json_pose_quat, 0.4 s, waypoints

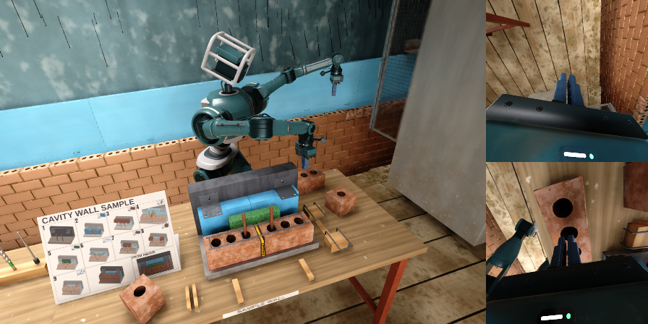R 440 -18 867, 1 1 -100, 77 -64 0, 5. L 419 621 1045, -1 0 -100, -36 93 0, 5. Base. Camera 746 -1090 1555, -45 73 -51, 87 48 -7
{"right": {"position": [0.440, -0.018, 0.867], "rotation": [0.003, -0.905, -0.425, -0.005], "gripper": 0.005}, "left": {"position": [0.419, 0.621, 1.045], "rotation": [0.003, 0.183, -0.983, 0.000], "gripper": 0.005}, "base": [0.000, 0.000, 0.000]}

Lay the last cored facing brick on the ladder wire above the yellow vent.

{"right": {"position": [0.443, -0.022, 0.845], "rotation": [0.006, -0.907, -0.421, -0.003], "gripper": 0.008}, "left": {"position": [0.418, 0.622, 1.045], "rotation": [-0.001, 0.188, -0.982, -0.001], "gripper": 0.007}}
